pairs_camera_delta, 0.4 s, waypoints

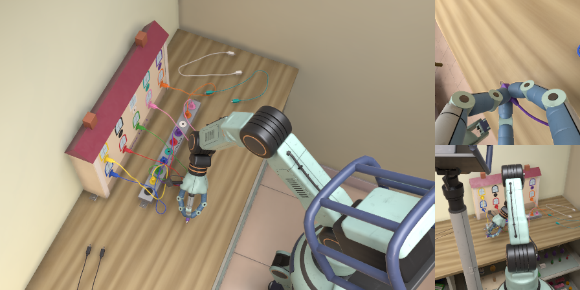R -93 226 1629, -19 93 32, 11 -31 95, 2, tips 0 -4 142, 11 3 145, -10 3 145. Base. Camera 2420, 4 -49 -87

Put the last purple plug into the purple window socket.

position x=+13 y=-107 z=+9 rotation rx=+1.0 ry=+7.4 rz=+17.5 grip=+23 thumb thumb_x=+0 thumb_y=+18 thumb_z=-12 index index_x=-33 index_y=-13 index_z=-27 middle middle_x=+33 middle_y=-13 middle_z=-27 | base forward=+0 left=+0 turn_left=+0.0
